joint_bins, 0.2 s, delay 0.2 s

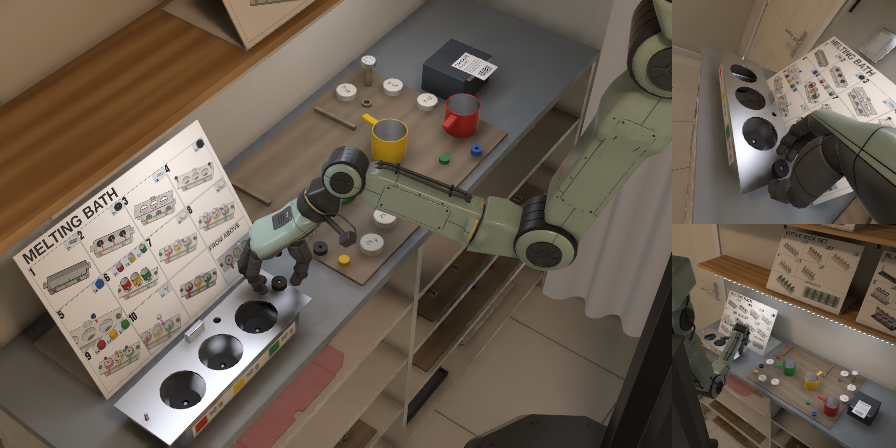R joints 13 10 95 15 -71 -25, 630 -57 76, 0 0 -100, 98 19 0, 40, tips 19 27 148, 31 86 150, 8 86 150, -14 48 79. Torso joints 805. Base. Camera 479 1080 1422, 3 -69 -72, -100 -4 0

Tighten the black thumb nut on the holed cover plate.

128 128 128 128 128 128 76 128 132 128 128 123 128 129 125 128 128 128 128 128 128 128 128
